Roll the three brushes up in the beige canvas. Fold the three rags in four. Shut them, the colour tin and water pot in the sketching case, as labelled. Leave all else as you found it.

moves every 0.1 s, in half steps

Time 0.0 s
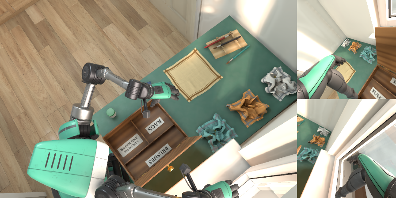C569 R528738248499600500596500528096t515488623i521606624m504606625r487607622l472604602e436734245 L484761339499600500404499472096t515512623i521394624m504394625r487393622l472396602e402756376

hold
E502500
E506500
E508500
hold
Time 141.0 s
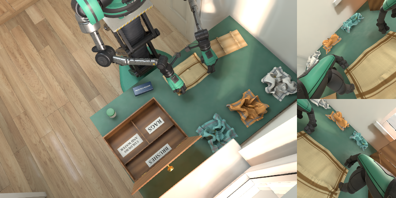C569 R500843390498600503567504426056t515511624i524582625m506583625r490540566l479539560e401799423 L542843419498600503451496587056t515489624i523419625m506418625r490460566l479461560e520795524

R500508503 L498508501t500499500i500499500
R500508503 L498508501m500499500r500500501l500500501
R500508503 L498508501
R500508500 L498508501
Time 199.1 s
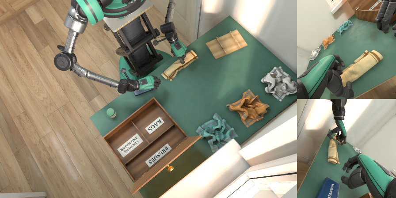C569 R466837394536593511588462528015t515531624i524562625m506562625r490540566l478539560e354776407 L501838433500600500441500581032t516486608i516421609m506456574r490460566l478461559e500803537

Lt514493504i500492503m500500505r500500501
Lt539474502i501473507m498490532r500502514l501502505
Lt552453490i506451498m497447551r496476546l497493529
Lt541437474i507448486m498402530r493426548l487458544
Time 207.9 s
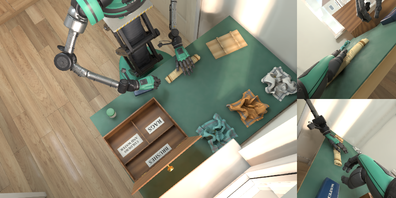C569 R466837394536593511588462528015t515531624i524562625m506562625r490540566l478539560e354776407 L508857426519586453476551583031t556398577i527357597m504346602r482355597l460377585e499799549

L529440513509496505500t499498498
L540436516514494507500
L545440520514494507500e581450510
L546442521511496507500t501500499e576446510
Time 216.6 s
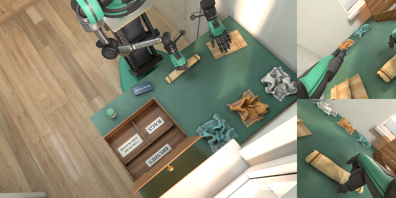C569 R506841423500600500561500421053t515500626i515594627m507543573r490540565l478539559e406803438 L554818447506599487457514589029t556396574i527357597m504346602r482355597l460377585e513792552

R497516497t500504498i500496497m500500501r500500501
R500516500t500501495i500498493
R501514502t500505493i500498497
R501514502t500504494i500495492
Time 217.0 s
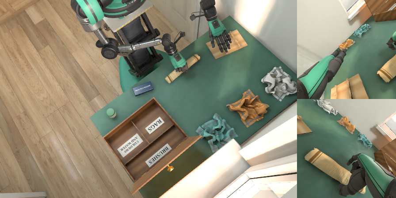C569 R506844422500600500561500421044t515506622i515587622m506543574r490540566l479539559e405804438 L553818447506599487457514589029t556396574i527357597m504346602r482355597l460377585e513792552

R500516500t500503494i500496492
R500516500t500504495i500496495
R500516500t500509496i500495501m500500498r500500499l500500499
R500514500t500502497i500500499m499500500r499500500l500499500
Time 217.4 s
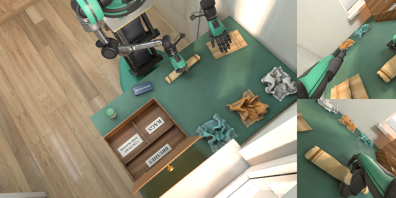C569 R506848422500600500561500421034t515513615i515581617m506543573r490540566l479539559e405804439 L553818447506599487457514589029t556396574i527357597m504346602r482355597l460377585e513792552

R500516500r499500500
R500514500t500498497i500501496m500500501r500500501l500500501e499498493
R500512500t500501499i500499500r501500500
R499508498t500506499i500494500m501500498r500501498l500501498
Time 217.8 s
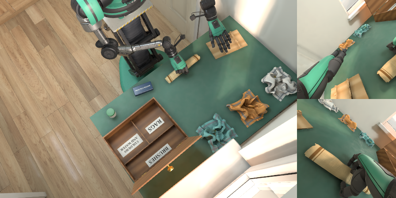C569 R506851422500600500561500421034t515513612i515581614m506543574r490540566l479539560e405804438 L554818447506599487457514589029t556396574i527357597m504346602r482355597l460377585e513792552

R500508500t500501499i500499499m500501500r500501500l500500499
R500506500t500504499i500495498m500500499r500500499l500500499
R500506500t500498497i500502497m500500501r500500501l500500501
R500506500t500501500i500499500
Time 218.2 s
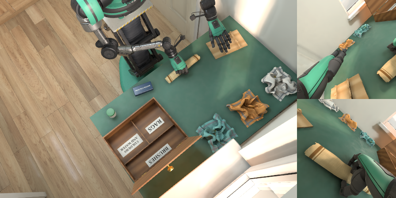C569 R506852422500600500561500421030t515515610i515578612m506543574r490541565l478539559e405804438 L553818447506599487457514589029t556396574i527357597m504346602r482355597l460377585e513792552

Rt500508499i501493498m500500498r500500498l501500499
Rt501515497i502486496m500500497r500500497l501500497
Rm500500497 L500500500
R500502500t501511495i502489493m500500497r500500497l501500497
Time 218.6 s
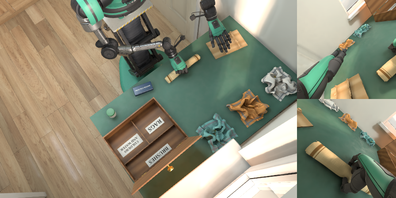C569 R506852422500600500561500421015t516525608i517567609m506544569r490540563l479539557e405804438 L553818447506599487457514589029t556396574i527357597m504346602r482355597l460377585e513792552

Rt501507495i501495495m500500497r500500497
Rt502507496i501496497m500500497l501501498
Rm500500497r500500497l500500498
Ri500497500m500500497l500500498
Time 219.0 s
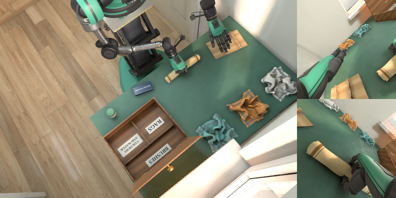C569 R506852422500600500561500421009t517530605i518564606m506544565r490540560l479540554e405804438 L553818447506599487457514589029t556396574i527357597m504346602r482355597l460377585e513792552

Rt501505499i501496500m500501498r500501497l500500498
Rt500505499i500496500m500501498l500501498
Rt500506498i500496499
Ri500496499r499501499l500501499
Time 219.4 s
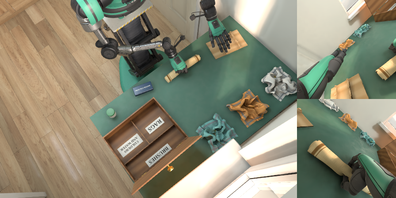C569 R506852422500600500561500421007t518531605i518562606m506545562r490541557l479541552e405804438 L553818447506599487457514589029t556396574i527357597m504346602r482355597l460377585e513792552

Rt501506498i501496499l500501499
hold
R500496500i501496499r500501499
R500490500t500506498i500495499
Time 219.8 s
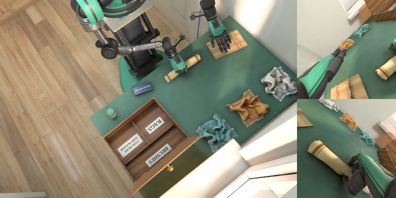C569 R506852422500600500561500421006t518532605i518561606m506545562r490542556l478541551e405804438 L553818447506599487457514589029t556396574i527357597m504346602r482355597l460377585e513792552

R500486500r500501499
R500484500t500506498
R500484500i501495498
R500484500t500505498
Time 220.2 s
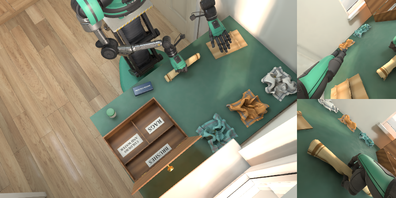C569 R506849422500600500561500421003t518534605i518560607m506545562r490543556l478541551e405804438 L553818447506599487457514589029t556396574i527357597m504346602r482355597l460377585e513792552

R500484500t500505498
R500484500t500505498i501495498
R500484500
R500484500t500505498
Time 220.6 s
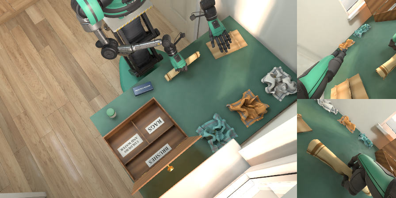C569 R506846422500600500561500421003t518535606i518560607m506545562r490543556l478541551e405804438 L553818447506599487457514589029t556396574i527357597m504346602r482355597l460377585e513792552

R500484500t500506498
R500486500
R500490500
Ri501495498
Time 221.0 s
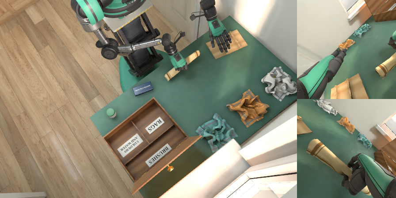C569 R506844422500600500561500421002t518535606i519559607m506545562r490543556l478541551e405803438 L553818447506599487457514589029t556396574i527357597m504346602r482355597l460377585e513792552

hold
hold
hold
hold
R500484500498500501500
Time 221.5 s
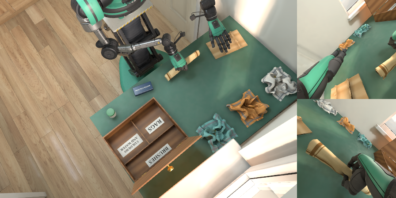C569 R506843422500600500561500421002t518535606i519559607m506545562r490543556l478541551e405803438 L553818447506599487457514589029t556396574i527357597m504346602r482355597l460377585e513792552

R497472500
R496464498498500501500
R495466497497500503500
R496464495
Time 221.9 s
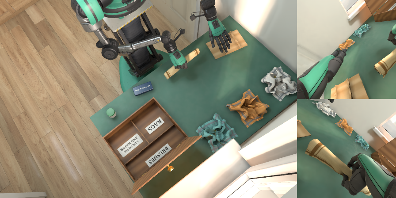C569 R505836422499600498561499421002t518535606i519559607m506545562r490543556l478541551e406803437 L553818447506599487457514589029t556396574i527357597m504346602r482355597l460377585e513792552

R495466494498500504500
R492466494
R492468494498500504500
R491468492
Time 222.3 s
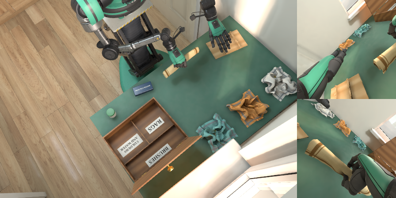C569 R504830420497600497561500421002t518535606i519559607m506545562r490543556l478541551e407802436 L553818447506599487457514589029t556396574i527357597m504346602r482355597l460377585e513792552

R491468492
R489468491498500501500e500496484
R488468489498500504500
R487470487498500504500
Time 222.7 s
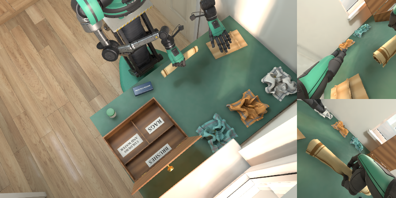C569 R501823418495600496561500421002t518535606i519559607m506545562r490543556l478541551e407802433 L553818447506599487457514589029t556396574i527357597m504346602r482355597l460377585e513792552

R485470489498500504500
R485470489
R487472487498500501500
R491484492498500501500
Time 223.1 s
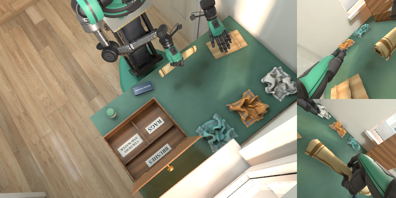C569 R499818416494600495561500421002t518535606i519559607m506545562r490543556l478541551e407801431 L553818447506599487457514589029t556396574i527357597m504346602r482355597l460377585e513792552

R496494495
hold
hold
hold
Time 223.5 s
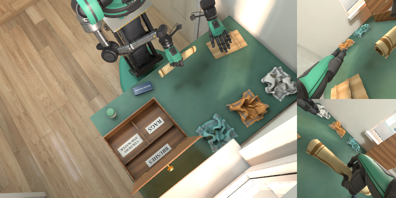C569 R498818415493600495561500421002t518535606i519559607m506545562r490543556l478541551e407801431 L553818447506599487457514589029t556396574i527357597m504346602r482355597l460377585e513792552

hold
B502500500
B503500500
B505500500
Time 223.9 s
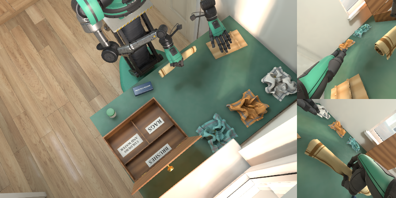C569 R499817415494600495561500421002t518535606i519559607m506545562r490543556l478541551e408801431 L554818446506599487457514589029t556396574i527357597m504346602r482355597l460377585e514792552

B506500500
B507500500
B508500500
B509500500
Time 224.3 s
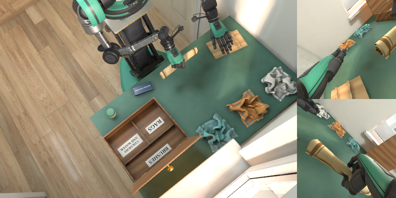C569 R500818413494600495561500421002t518535606i519559607m506545562r490543556l478541551e409801428 L555818444506599487457514589029t556396574i527357597m504346602r482355597l460377585e515792550

B510500500
B511500500
B511500499
B511500499
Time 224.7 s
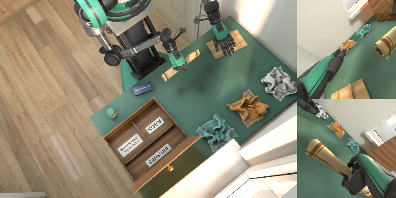C569 R503818409493600495561500421002t518535606i519559607m506545562r490543556l478541551e412801425 L558818440506599487457514589029t556396574i527357597m504346602r482355597l460377585e518792546

B511500500
B511500500
B510500500
B509500500
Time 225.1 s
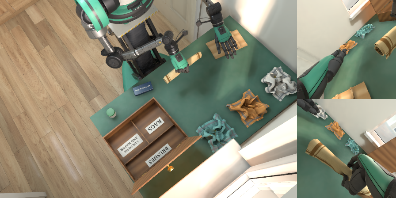C569 R505818405493600495561500421002t518535606i519559607m506545562r490543556l478541551e414801421 L561818437506599487457514589029t556396574i527357597m504346602r482355597l460377585e520792542

B508500500
B507500500
B506500500
B505500500
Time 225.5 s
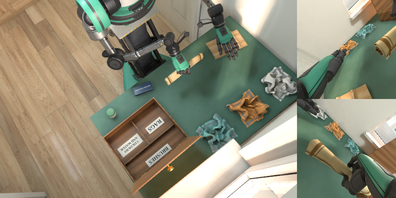C569 R507818403493600495561500421002t518535606i519559607m506545562r490543556l478541551e416801419 L562818434506599487457514589029t556396574i527357597m504346602r482355597l460377585e522792540

hold
B501500500
B501500500
B504500500
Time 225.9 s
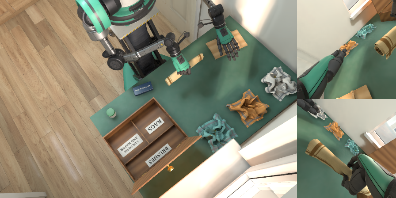C569 R508817402494600495561500421002t518535606i519559607m506545562r490543556l478541551e417801418 L563818434506599487457514589029t556396574i527357597m504346602r482355597l460377585e523792539

B506500500
B508500500
B509500500
B508500500
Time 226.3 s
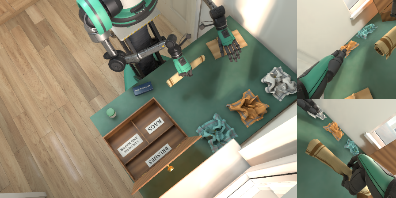C569 R509818400493600495561500421002t518535606i519559607m506545562r490543556l478541551e418801416 L565818431506599487457514589029t556396574i527357597m504346602r482355597l460377585e524792537

hold
hold
hold
hold
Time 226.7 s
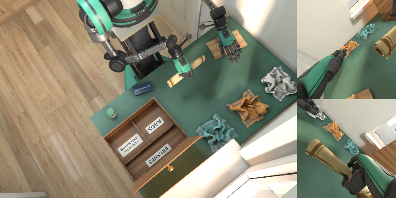C569 R510817399494600495561500421002t518535606i519559607m506545562r490543556l478541551e419801415 L565818431506599487457514589029t556396574i527357597m504346602r482355597l460377585e525792536

hold
hold
hold
R491496476499500498500
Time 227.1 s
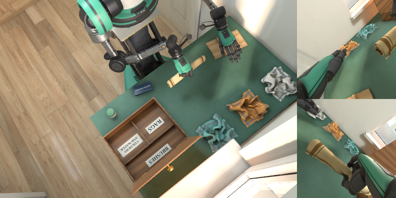C569 R510818399494600495561500421002t518535606i519559607m506545562r490543556l478541551e419801415 L565818430506599487457514589029t556396574i527357597m504346602r482355597l460377585e525792536

R481494456
R478496443497500497500e472494469
R477496441496500498500e469490463
R477496441496500498500e469490466
